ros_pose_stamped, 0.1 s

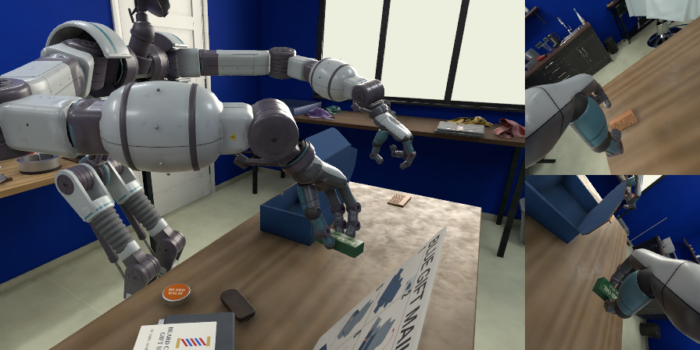R 825 -433 141, 34 -19 -92, 48 88 0, 27, tips 21 34 153, 29 81 154, 6 82 154. L 959 129 131, -1 -1 -100, -93 36 1, 35, tips 23 -20 141, 23 -97 145, 8 -54 93. Base. Camera 853 -1024 461, -27 90 -33, 96 29 1
right_pose: {position: {x: 0.8245, y: -0.4331, z: 0.1411}, orientation: {x: 0.241, y: 0.950, z: -0.049, w: 0.192}}
right_gripper: {position: 0.0269}
right_thumb: {thumb_x: 0.0214, thumb_y: 0.0343, thumb_z: 0.1531}
right_index: {index_x: 0.0292, index_y: 0.0813, index_z: 0.1543}
right_middle: {middle_x: 0.0056, middle_y: 0.0820, middle_z: 0.1544}
left_pose: {position: {x: 0.9587, y: 0.1292, z: 0.1308}, orientation: {x: 0.566, y: -0.824, z: 0.001, w: 0.006}}
left_gripper: {position: 0.0349}
left_thumb: {thumb_x: 0.0227, thumb_y: -0.0203, thumb_z: 0.1406}
left_index: {index_x: 0.0225, index_y: -0.0972, index_z: 0.1451}
left_middle: {middle_x: 0.0081, middle_y: -0.0540, middle_z: 0.0930}
base: {forward: 0.0000, left: 0.0000, turn_left: 0.000}

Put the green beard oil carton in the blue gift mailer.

right_pose: {position: {x: 0.7583, y: -0.4187, z: 0.1400}, orientation: {x: 0.316, y: 0.929, z: -0.060, w: 0.184}}
right_gripper: {position: 0.0119}
right_thumb: {thumb_x: 0.0224, thumb_y: 0.0501, thumb_z: 0.1493}
right_index: {index_x: 0.0291, index_y: 0.0716, index_z: 0.1517}
right_middle: {middle_x: 0.0058, middle_y: 0.0763, middle_z: 0.1526}
left_pose: {position: {x: 0.9972, y: 0.1304, z: 0.1078}, orientation: {x: 0.573, y: -0.820, z: 0.002, w: 0.000}}
left_gripper: {position: 0.0335}
left_thumb: {thumb_x: 0.0237, thumb_y: -0.0213, thumb_z: 0.1376}
left_index: {index_x: 0.0235, index_y: -0.0952, index_z: 0.1401}
left_middle: {middle_x: 0.0081, middle_y: -0.0540, middle_z: 0.0929}
base: {forward: 0.0001, left: 0.0001, turn_left: 0.000}
